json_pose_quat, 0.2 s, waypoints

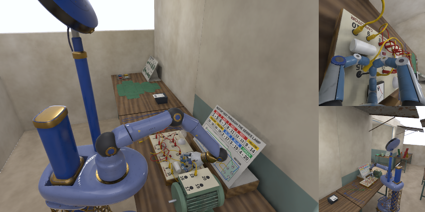R 419 180 81, -76 30 -57, 5 91 41, 6, tips 0 -15 131, 7 7 129, -7 7 129. Base. Camera 310 -622 909, -3 88 -48, 100 4 1
{"arm": {"position": [0.419, 0.180, 0.081], "rotation": [0.417, 0.068, -0.884, -0.200], "gripper": 0.006, "thumb": [0.000, -0.015, 0.131], "index": [0.007, 0.007, 0.129], "middle": [-0.007, 0.007, 0.129]}, "base": [0.000, 0.000, 0.000]}

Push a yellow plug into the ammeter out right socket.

{"arm": {"position": [0.423, 0.178, 0.075], "gripper": 0.000, "thumb": [0.000, -0.007, 0.126], "index": [0.003, 0.000, 0.124], "middle": [-0.004, 0.000, 0.125]}}
